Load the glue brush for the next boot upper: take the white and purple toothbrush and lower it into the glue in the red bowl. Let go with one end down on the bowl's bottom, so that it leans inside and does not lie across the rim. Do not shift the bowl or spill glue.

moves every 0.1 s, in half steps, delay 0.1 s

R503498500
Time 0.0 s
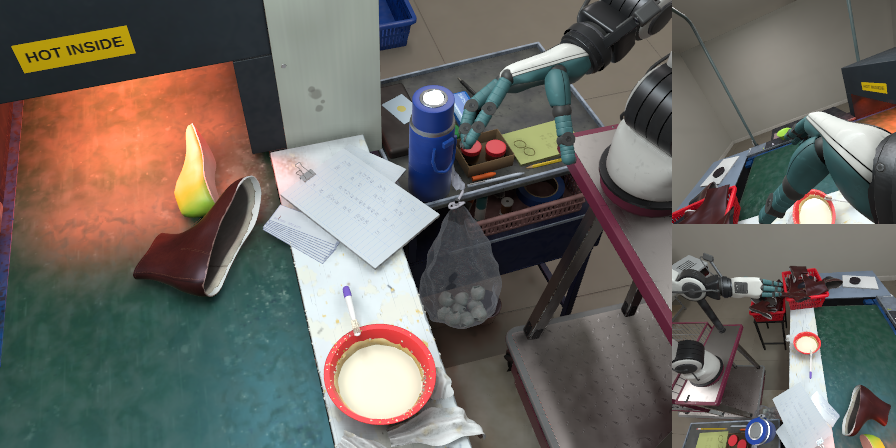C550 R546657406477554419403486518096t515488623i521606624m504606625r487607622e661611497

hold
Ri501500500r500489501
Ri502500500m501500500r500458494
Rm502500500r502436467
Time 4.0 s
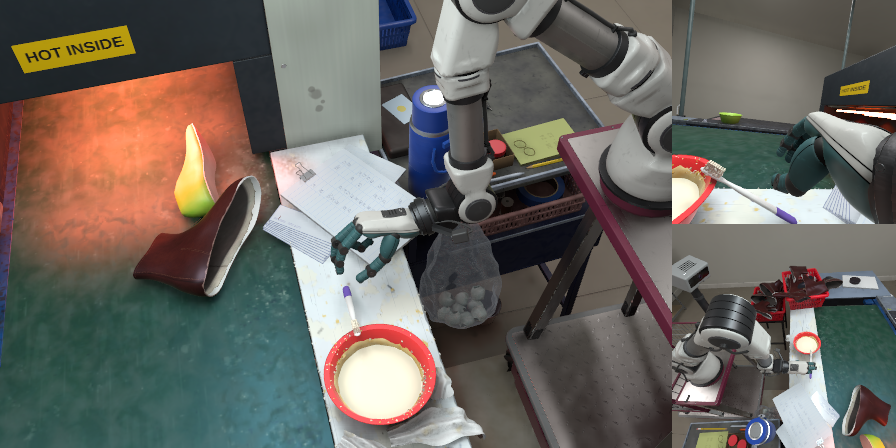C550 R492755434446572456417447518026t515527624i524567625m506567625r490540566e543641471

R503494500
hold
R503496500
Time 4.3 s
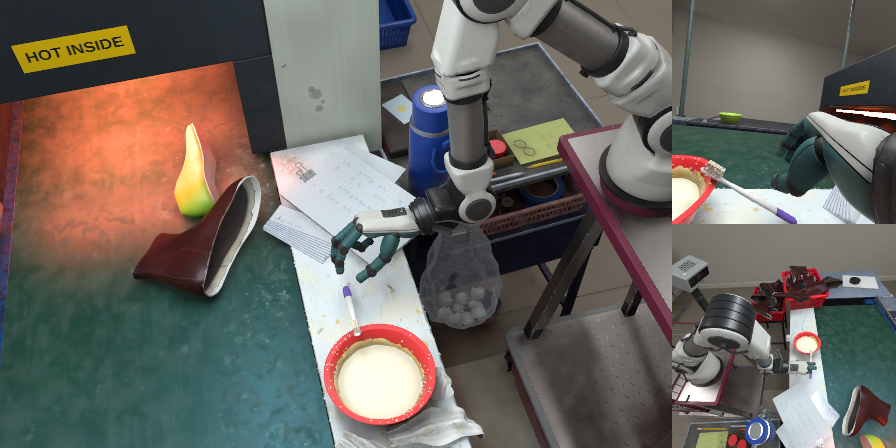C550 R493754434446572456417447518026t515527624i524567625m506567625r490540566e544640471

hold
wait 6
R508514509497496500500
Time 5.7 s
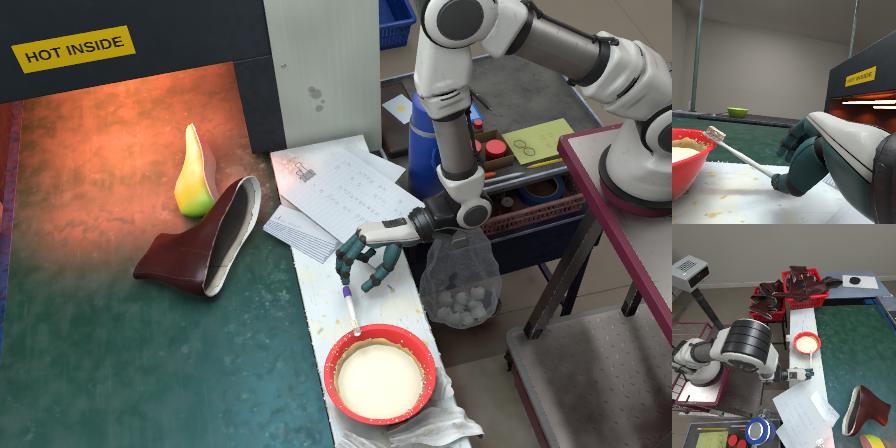C550 R494769437449571451416448513026t515527624i524567625m506567625r490540566e533656475

R490522490
R492514491
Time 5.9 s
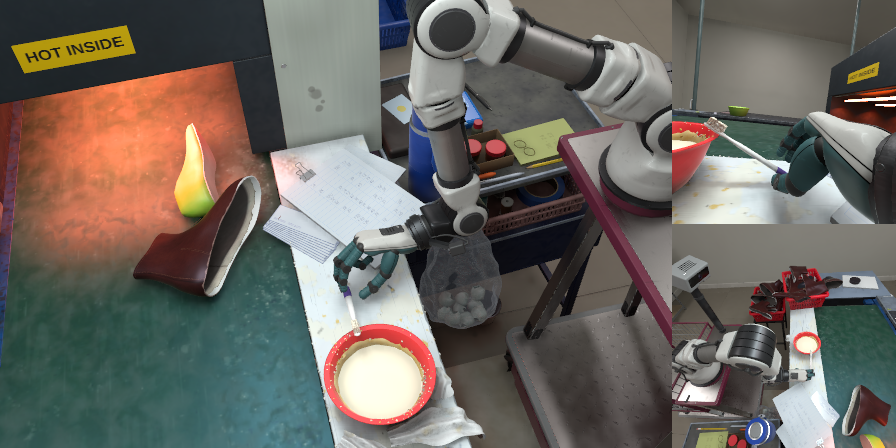C550 R492772436449571451415448512026t515527624i524567625m506567625r490540566e532659475

R493510492
R498504493
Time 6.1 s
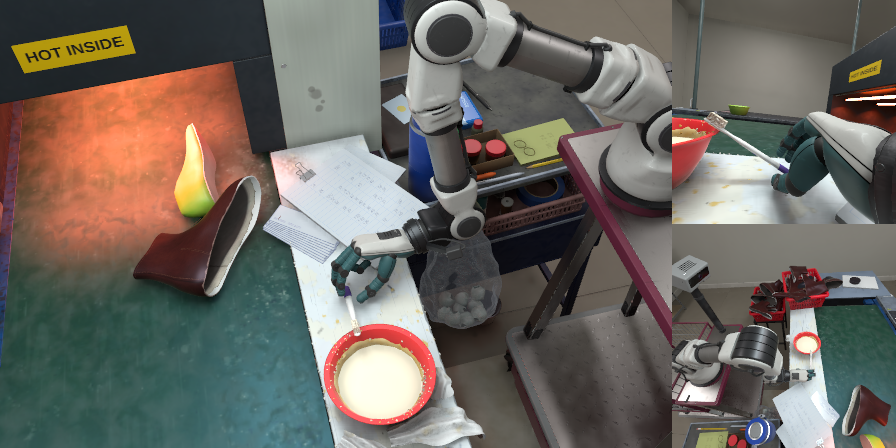C550 R491774435449571451415448513026t515527624i524567625m506567625r490540566e531660474

hold
R501496498
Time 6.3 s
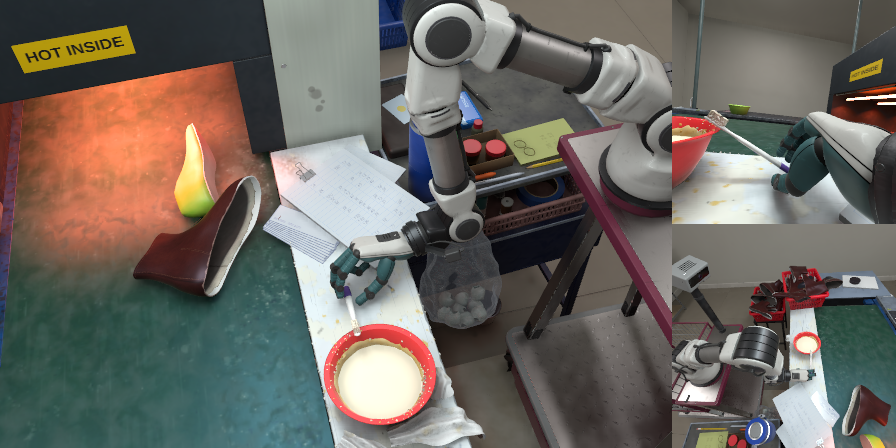C550 R491774434449571451415448512026t515527624i524567625m506567625r490540566e531661474

hold
Rt500504500i500496500m500496500
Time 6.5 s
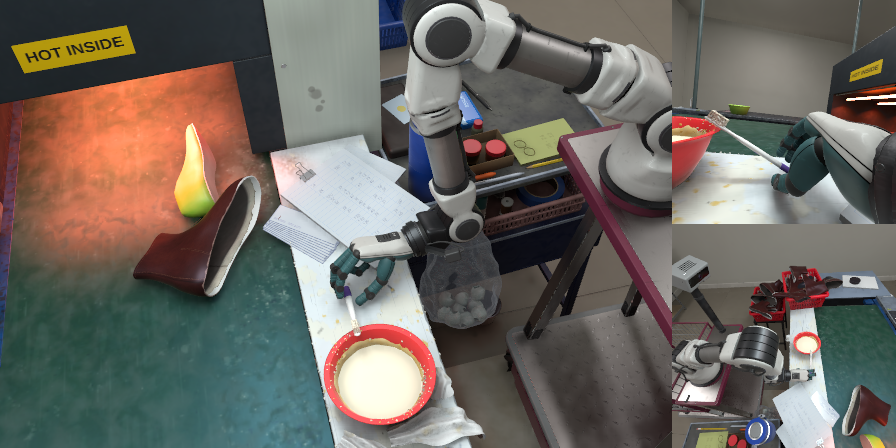C550 R491774434449571451415448512026t515527624i524567625m506567625r490540566e531660474

hold
Rt500504500m500496500
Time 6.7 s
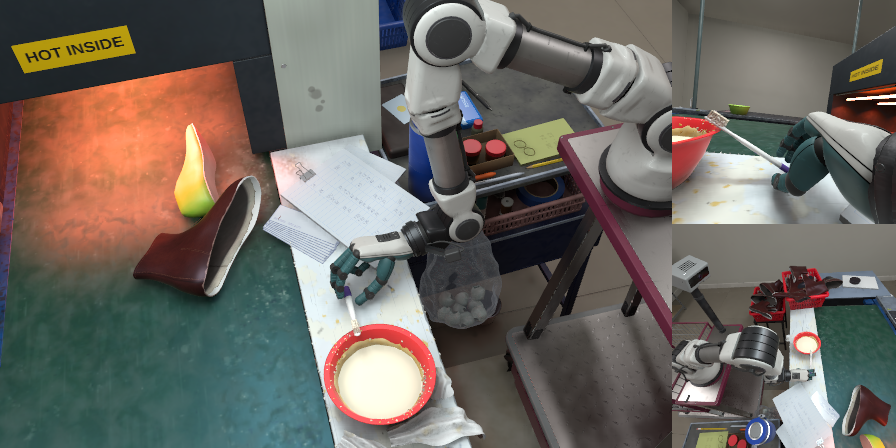C550 R491774434449571451415448512020t515529624i524564625m506564625r490540566e531660474

Rt500504500i500496500m500496500
Ri500496500m500496500
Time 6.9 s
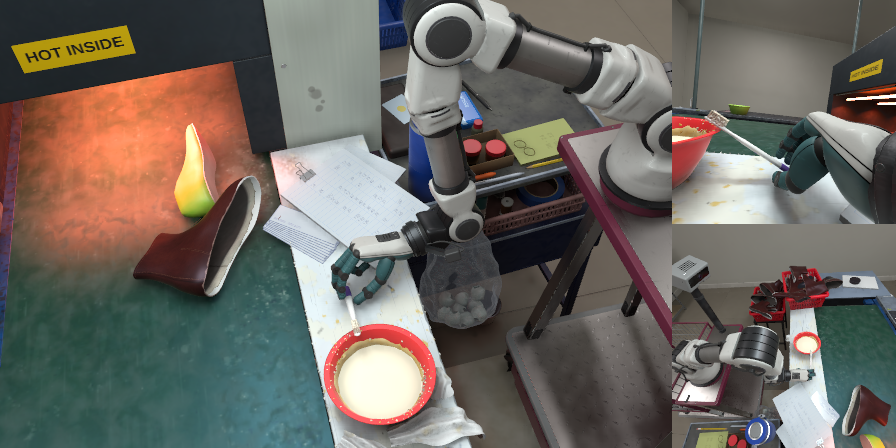C550 R491774434449571451415448512017t515531624i524563625m506562625r490540566e531660474

Rt500503500i500496500m500496500
Rt500503500i500496500m500495500
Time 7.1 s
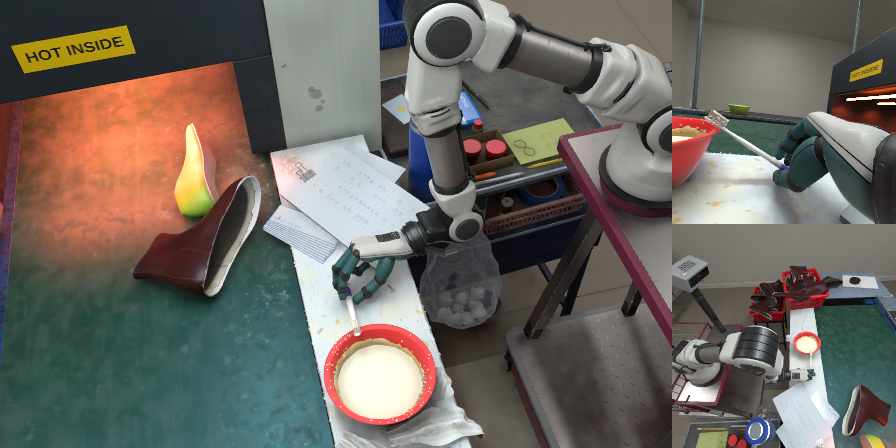C550 R491774434449571451415448513012t515533624i524560625m506560625r490540566e531660474

Rt500504500i500501500m500501500
Rt499500500i500499500m500499500
Rt500504498i499497499m500497498r500500498
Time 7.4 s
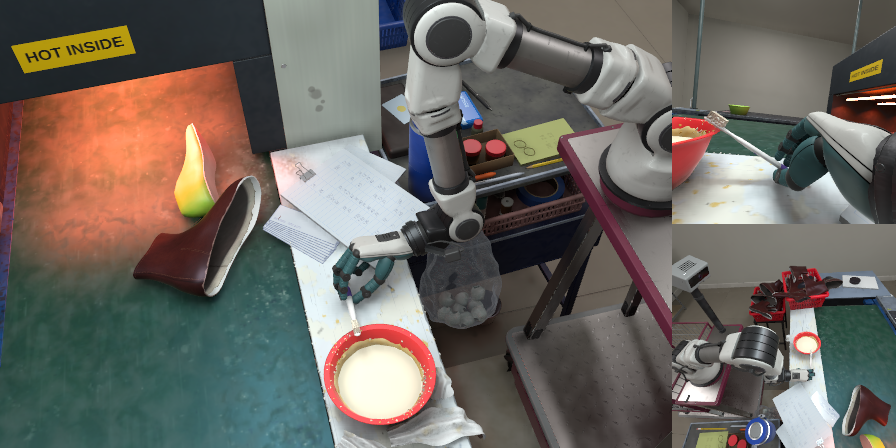C550 R491774435449571451415448513011t515534624i524560625m506560626r490540566e531660474

Rt500505498i499495499m500495498r500500497
Rt501506498m500495498
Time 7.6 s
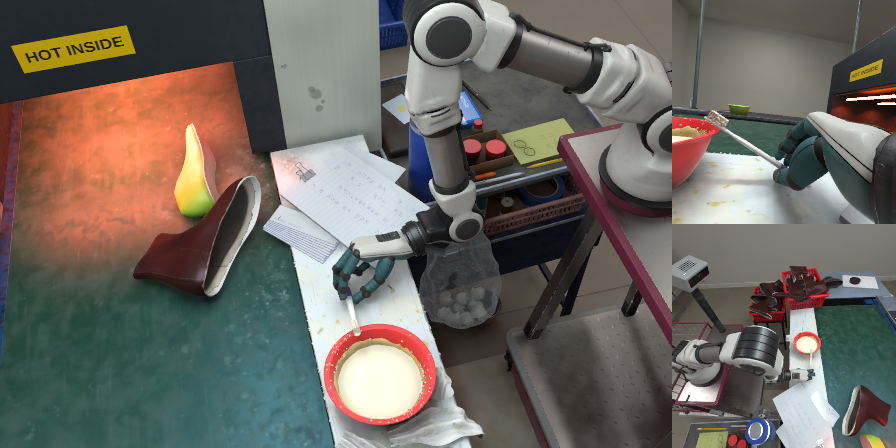C550 R491774435449571451415448513011t515534624i524560625m506559625r490540565e531660474

Rr500500497
Rr500500497
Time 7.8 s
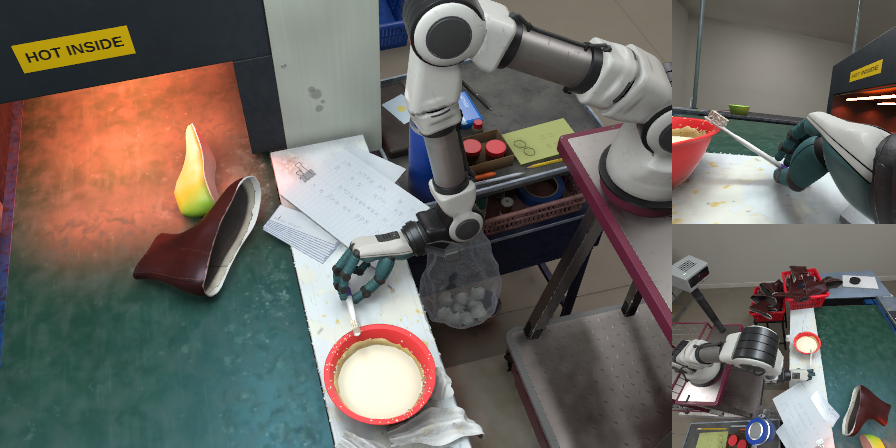C550 R491774434449571451415448513010t515535624i523559625m506559625r490540564e531660474

hold
R503496500r500500497
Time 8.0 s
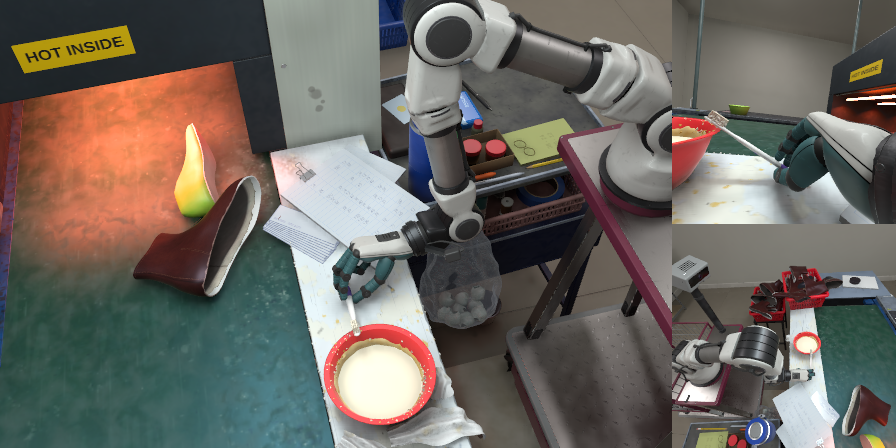C550 R491774435449571451415448513009t515535624i523559625m506559625r490540562e531660474

R503484500502500501500
R502468497506500502500
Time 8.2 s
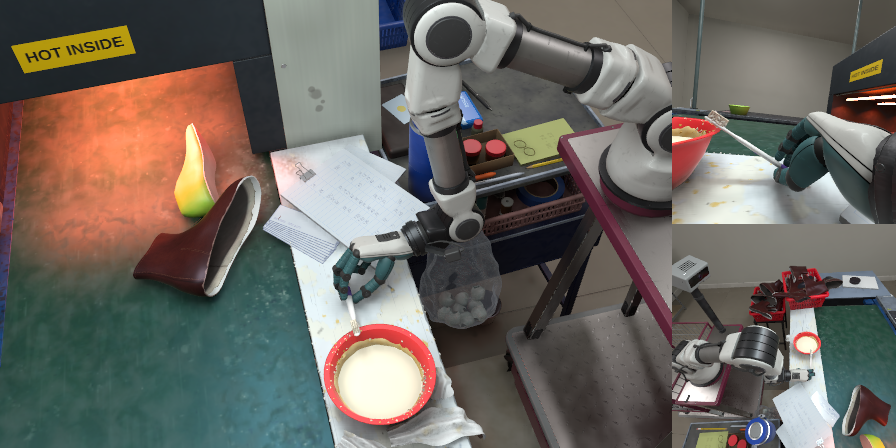C550 R491773435449571451415448512008t516536623i523558625m506558625r490540560e531659474

R503450490515500504500r500501498
R506436487523500506500t500503499i500498499
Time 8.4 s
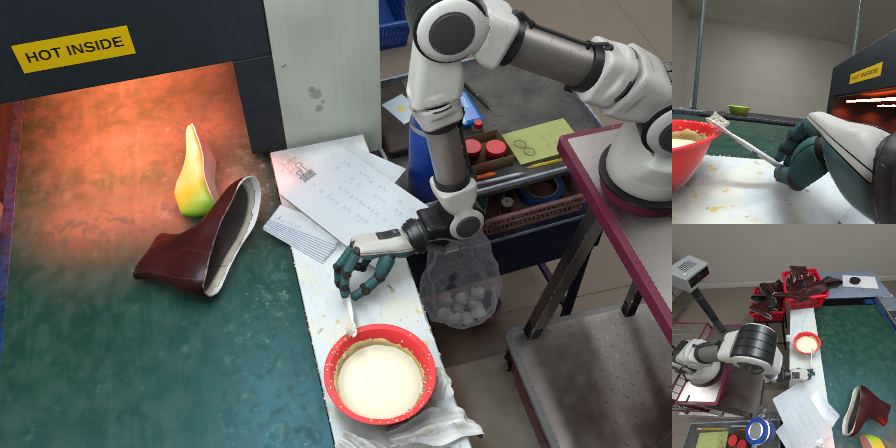C550 R491770434449572453416447511005t516537623i523557625m506557624r490540559e534654472

R507436482531502509500r500501499
R508444481535502510500r500501499
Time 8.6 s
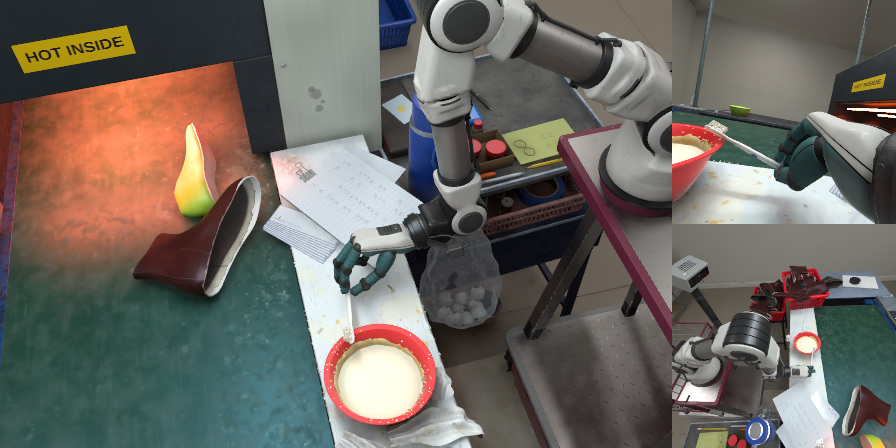C550 R492763433447575460417444506005t516537623i523557625m506557624r490541558e539646468

R509452479538502510500
R508458481537502509500
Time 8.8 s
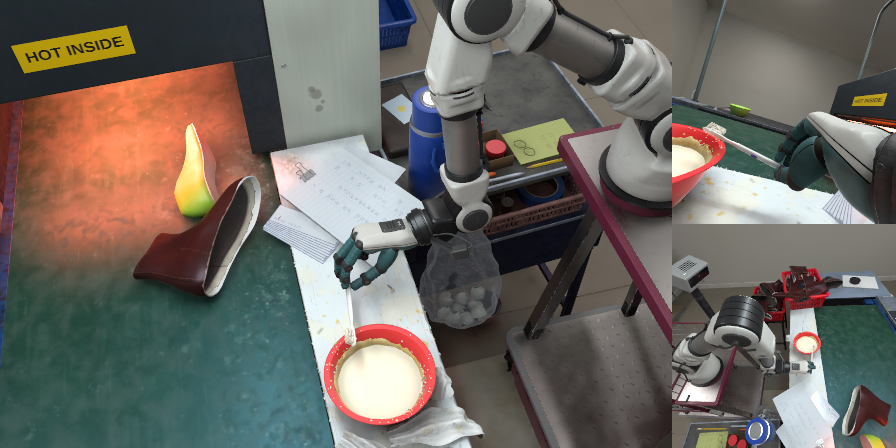C550 R492758431444577470419441499005t516537623i523557625m506557624r490542557e545640462

R507468485529502508500
R504478488522500507500
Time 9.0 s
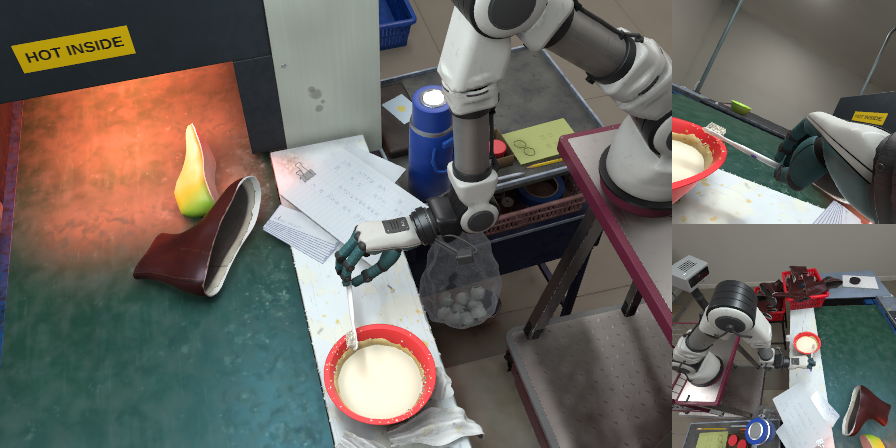C550 R493755430442579480421440492005t516537623i523557625m506557624r490542557e549637458

R503486492512500504500t499503500
R502494497504502501500
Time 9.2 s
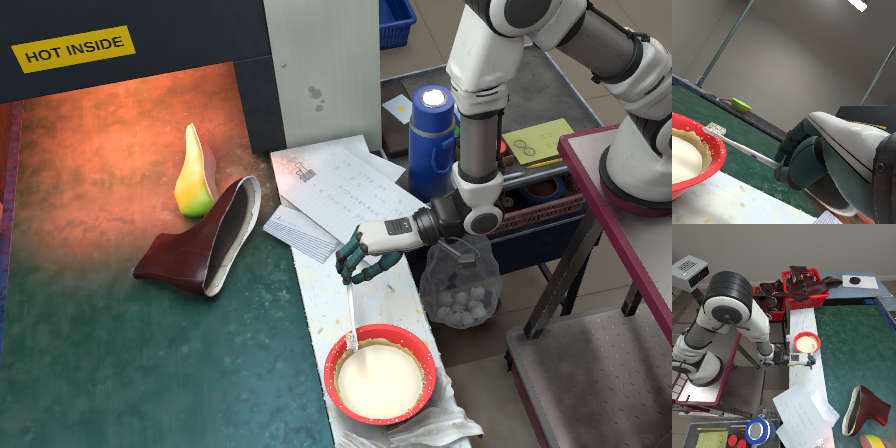C550 R493753429440579486422439488005t516537623i523557625m506557624r490542557e550636456

hold
Rt500504499
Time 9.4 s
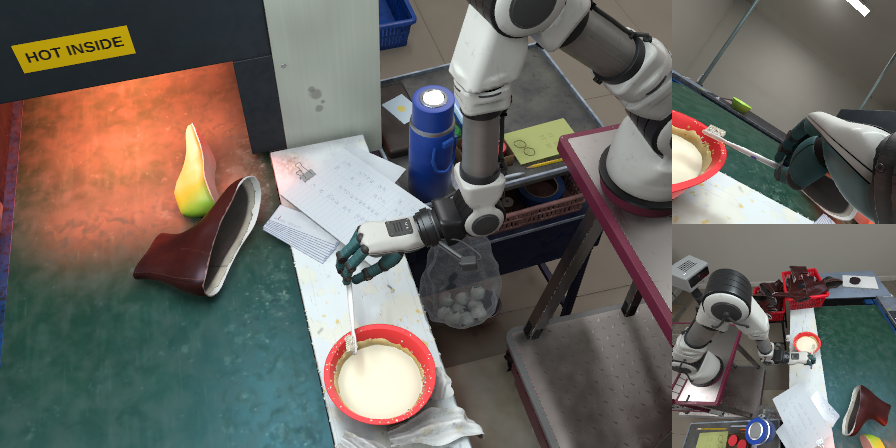C550 R493753429440579487422439488004t515537624i523556624m506557624r490542557e550635455

R501496498502500501500i500499500
R505488494508498503500m500497500
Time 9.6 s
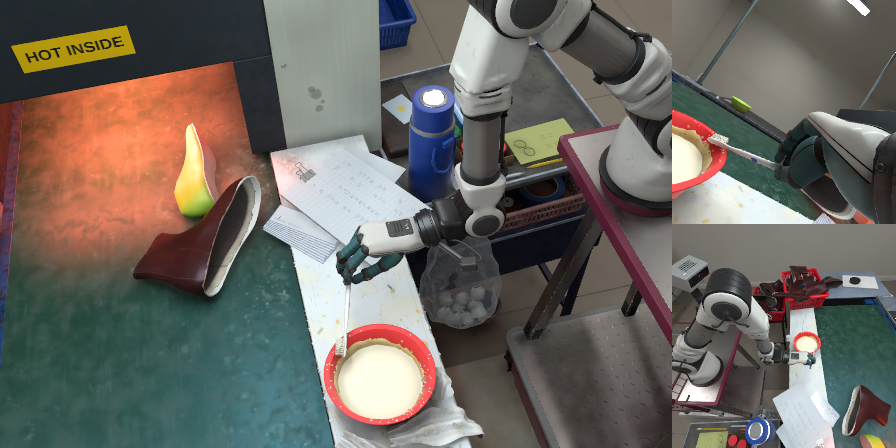C550 R493753429440579487422439488004t515538624i523556624m506557624r490542557e550635455

R509480489515498504500
R513474480525498504500i500499500m500497499
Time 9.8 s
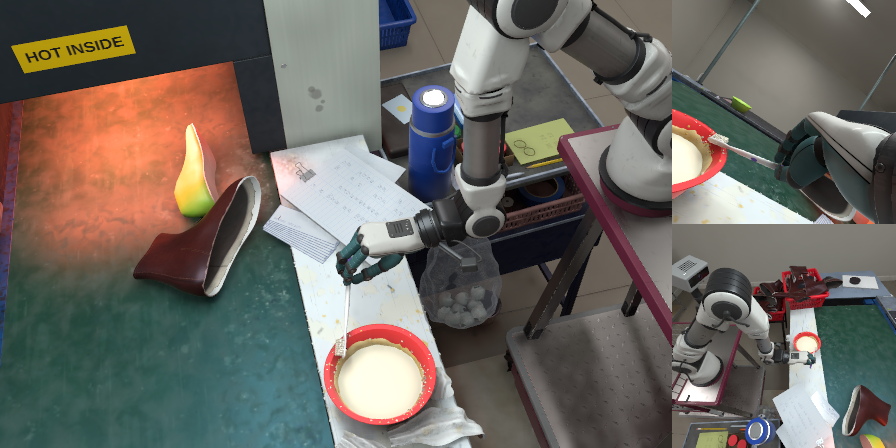C550 R493752428439579489423438485004t515538623i523555624m506557625r490542557e552634454

R517472472530498504500t500504499i500499500
R517474465535498505500
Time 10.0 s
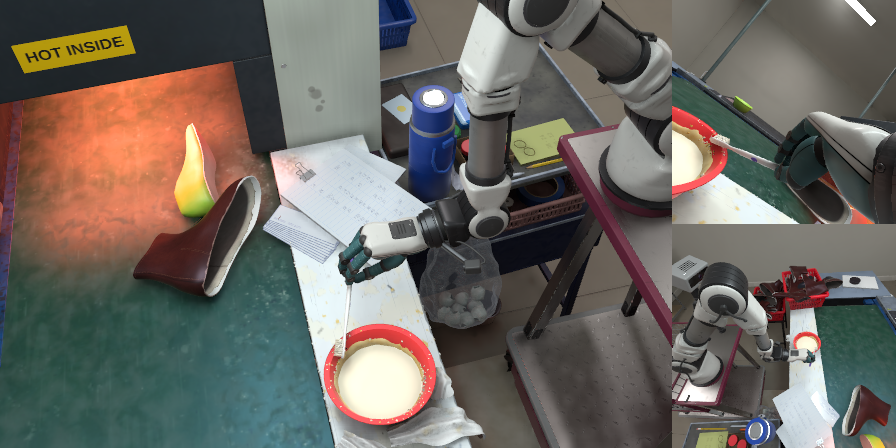C550 R494749426438579496424439479003t515538624i523555624m506556625r490542557e557631450

R516480464536500503500i500499500
R516488461536500503500m500497499
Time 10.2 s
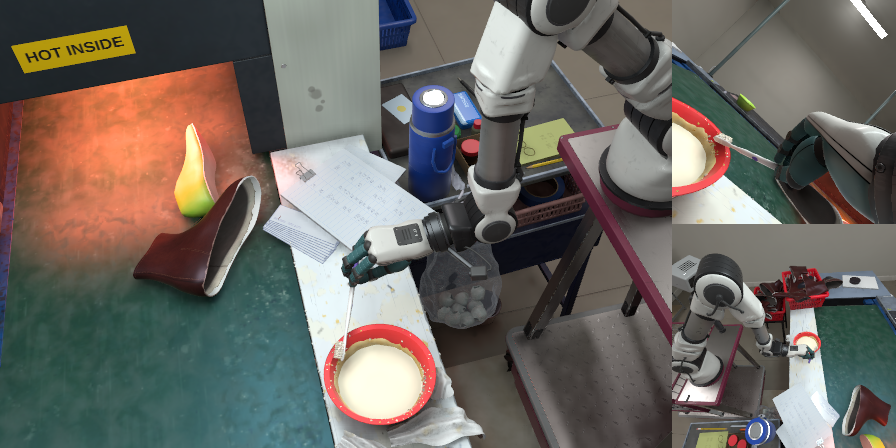C550 R496747423437578505424441471003t515538623i523555624m506556625r490542557e561629445

R515496458534502502500
R514508457533502501500i500499500
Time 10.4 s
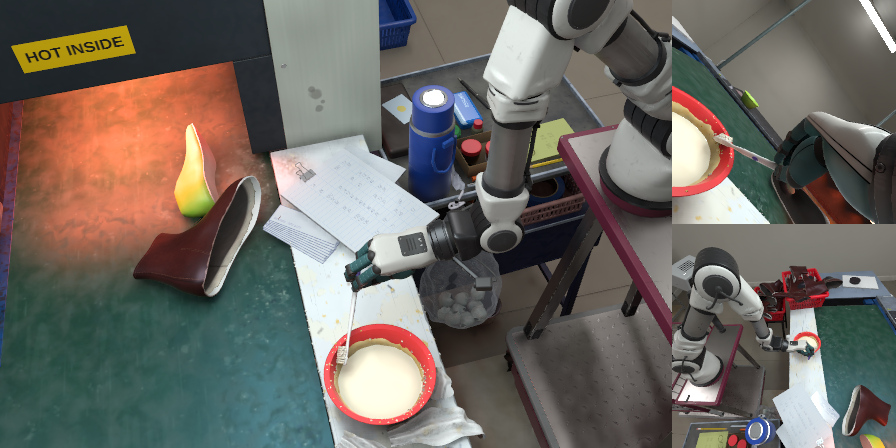C550 R497746420437576515425445464002t515538624i523554625m506556625r490542557e564629440

R511520460530502498500t500504499
R509530466524502499500
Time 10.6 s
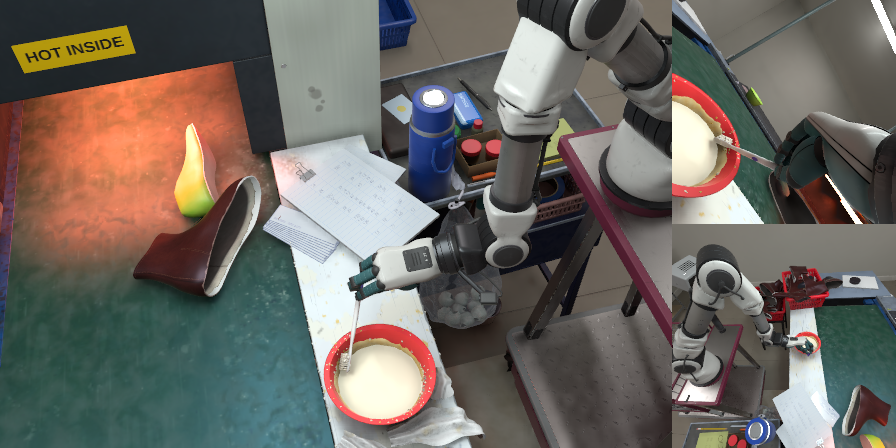C550 R498748415437574524424450458002t515538624i524554625m507556625r490542557e565630435

R507532472516502500500
R505530481510502500500
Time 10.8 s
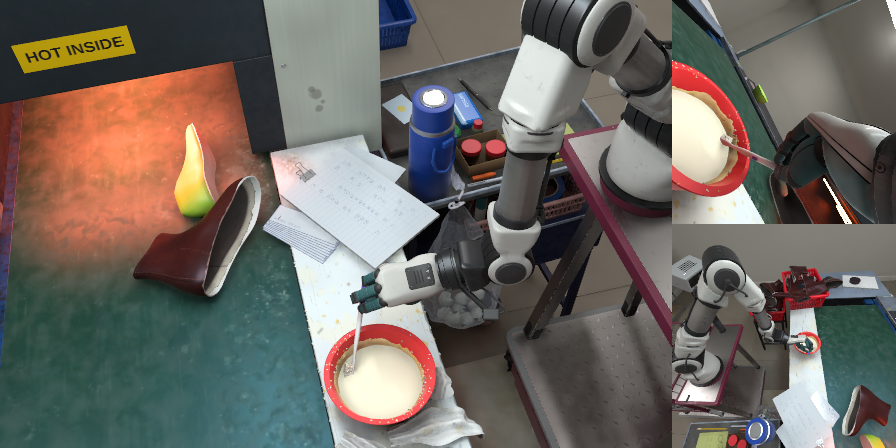C550 R499751412438572531424454455002t516538624i524554625m507556625r490542557e564633430

R504526488506500499500
R503520492i499499500m499496499
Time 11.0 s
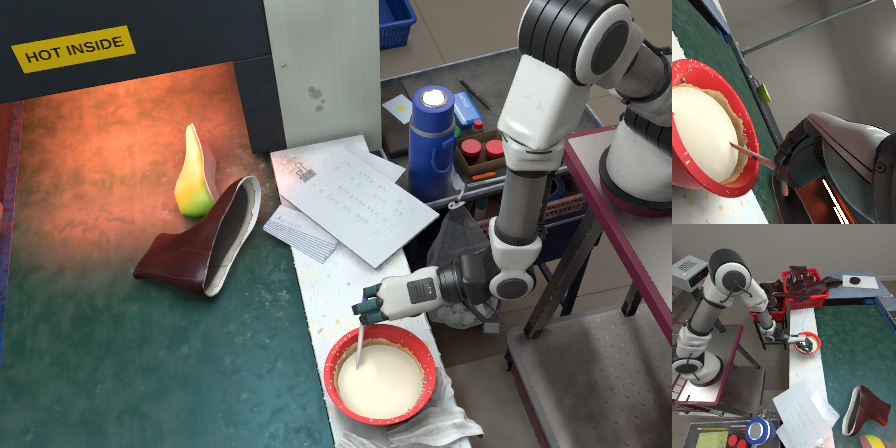C550 R499754411438571533423455454002t516538624i524554625m507556625r490542557e563636428

R502514494
R502508497500500500500t500501500m500499500r500500501
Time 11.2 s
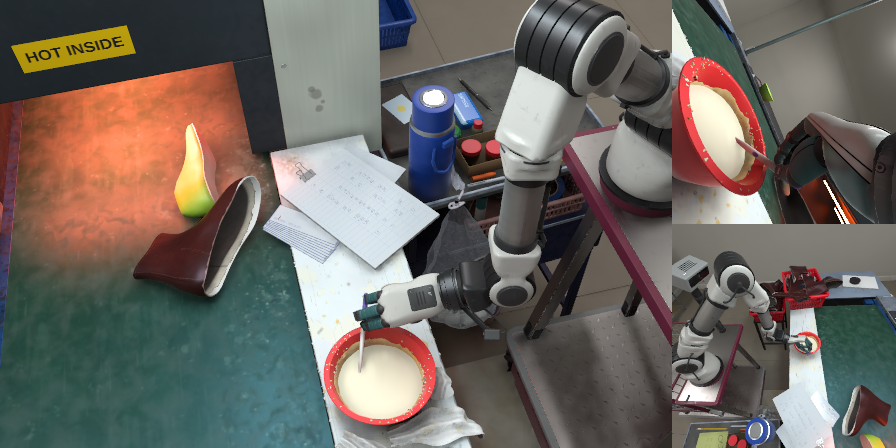C550 R499756410438571533423456454000t515541623i523554625m506553624r490542557e562638426

Rt500501500m500499500
Rt500500502i501497501m501498501r500498509
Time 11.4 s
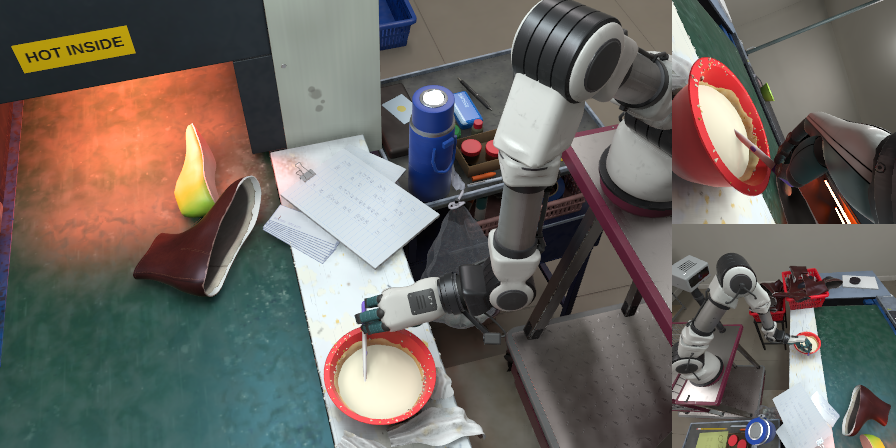C550 R499757409439571533423456454000t515541623i523553625m506553624r490542558e561638426

hold
Rt500502501
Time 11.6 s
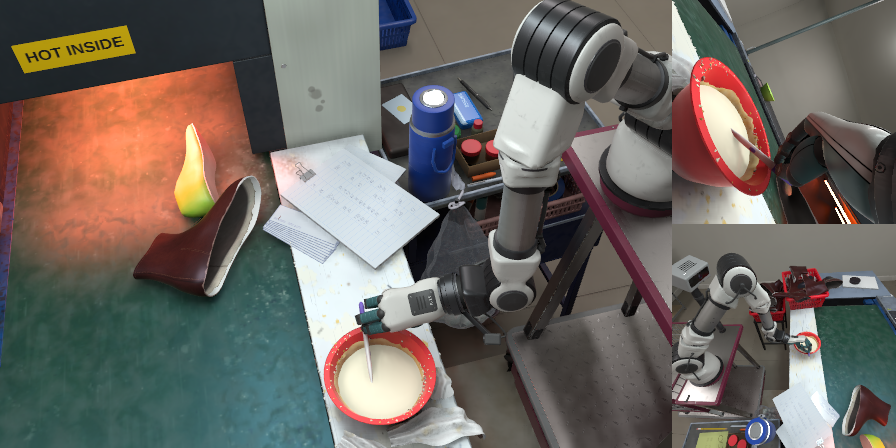C550 R499757409439571533423456454000t515541624i523553626m506552625r490540562e561638426

Rt500504499i499496499m500497499
Rt500506498r500501498
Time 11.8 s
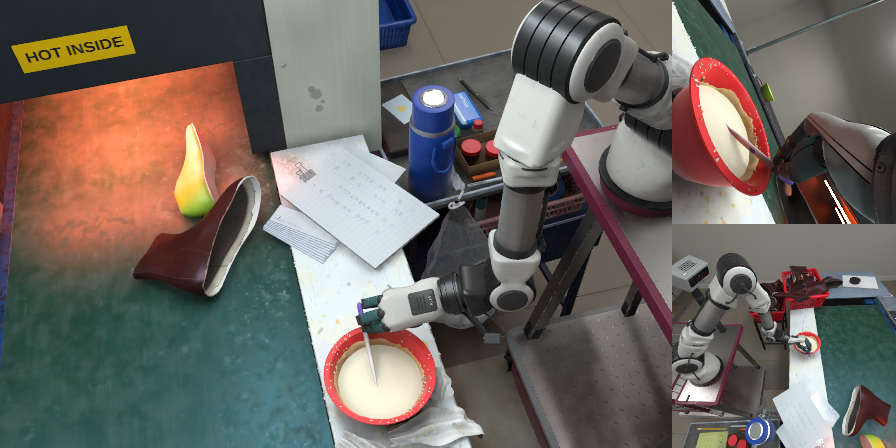C550 R499757409439571533423456454000t515541625i524552626m507552626r490540566e561638426

R502498504t500503499
Rt500503499i500498499
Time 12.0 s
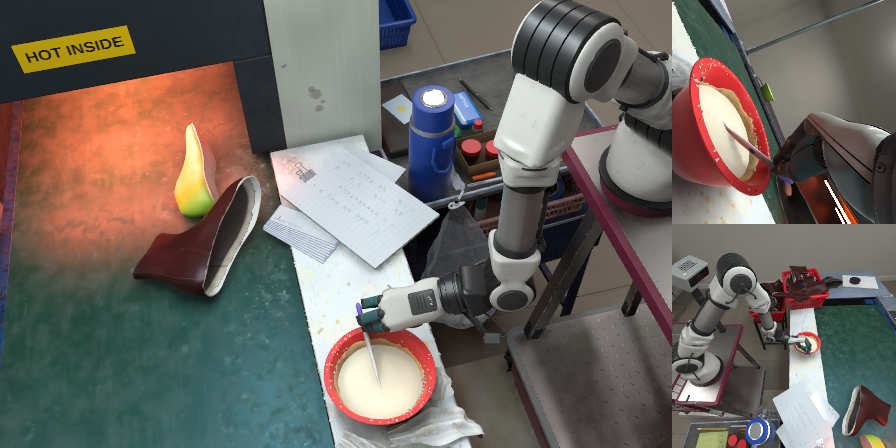C550 R499757409439571533423456454000t515542625i524551626m507551625r490541565e561638426

hold
hold
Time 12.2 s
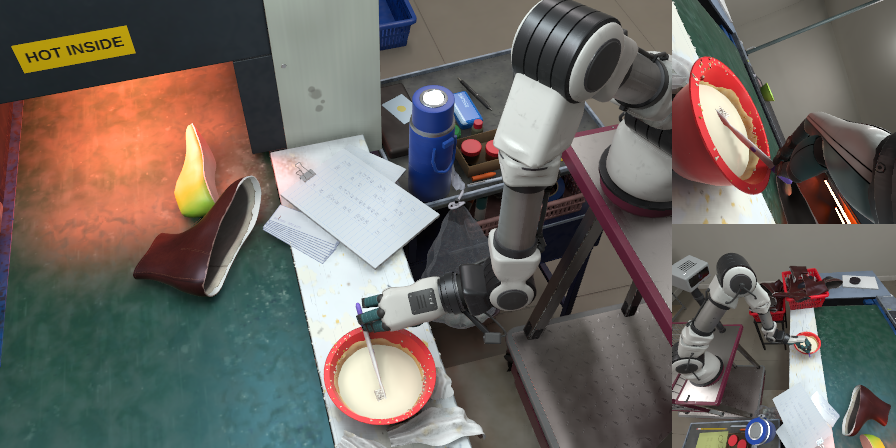C550 R499757410439571533423456454000t515541625i524550626m507551625r490541564e561638426

Rt500502499i500501500m499500500
Rt500496499i501509501m500507500r500499501
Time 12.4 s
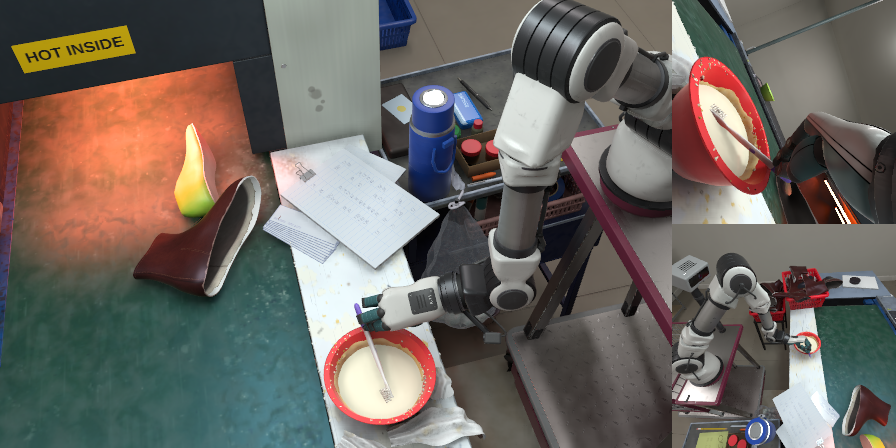C550 R499757410439571533423456454000t515541625i523549625m507550625r490541564e561638426

Rt500489500i501512500m501514500r500499502
Rt500487500i501513500m500515500
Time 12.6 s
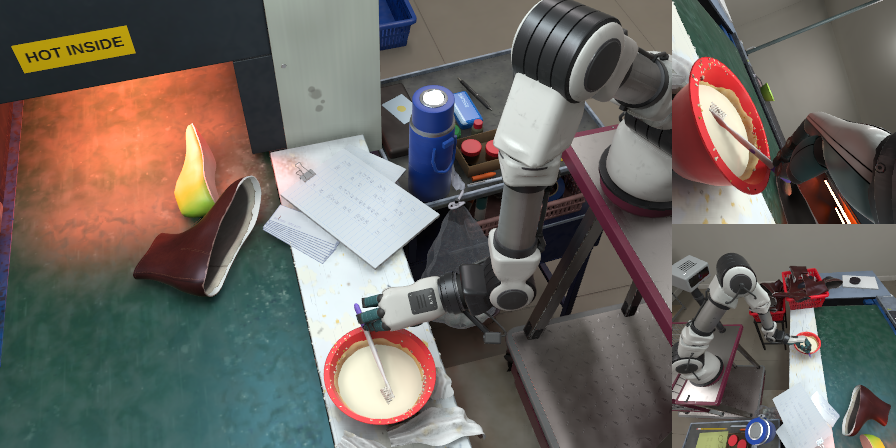C550 R499757410439572533423456454000t515539624i523551626m506554625r490540564e561638426

Ri501515498
Ri500510499
